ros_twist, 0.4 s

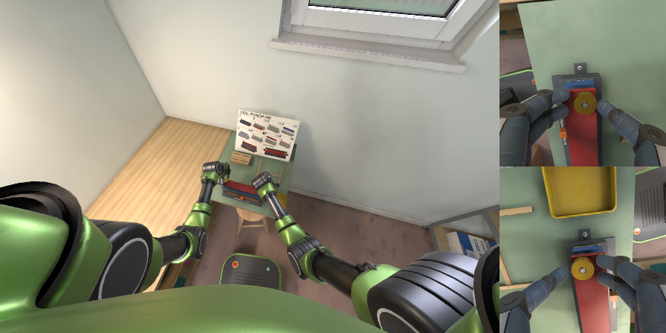R 530 -18 106, -1 -1 -100, -98 19 1, 33, tips 0 -26 145, 12 25 147, -12 24 146. L 567 218 105, -2 0 -100, 95 -33 -2, 33, tips 0 26 146, 12 -24 146, -12 -24 147. Base. Head 7 57. Camera 103 9 1016, 54 7 -84, 12 -99 0

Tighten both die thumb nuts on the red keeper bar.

right_twist: {linear: {x: 0.002, y: -0.002, z: -0.002}, angular: {x: 0.00, y: -0.01, z: 0.14}}
right_gripper: {position: 0.033}
right_thumb: {thumb_x: 0.000, thumb_y: 0.000, thumb_z: 0.000}
right_index: {index_x: 0.000, index_y: 0.000, index_z: 0.000}
right_middle: {middle_x: 0.000, middle_y: 0.000, middle_z: 0.000}
left_twist: {linear: {x: 0.001, y: 0.000, z: -0.002}, angular: {x: 0.02, y: 0.00, z: 0.14}}
left_gripper: {position: 0.033}
left_thumb: {thumb_x: 0.000, thumb_y: 0.000, thumb_z: 0.000}
left_index: {index_x: 0.000, index_y: 0.000, index_z: 0.000}
left_middle: {middle_x: 0.000, middle_y: 0.000, middle_z: 0.000}
cmd_vel: {linear: {x: 0.000, y: 0.000}, angular: {z: 0.000}}
head: {pan: 0.00, tilt: 0.00}
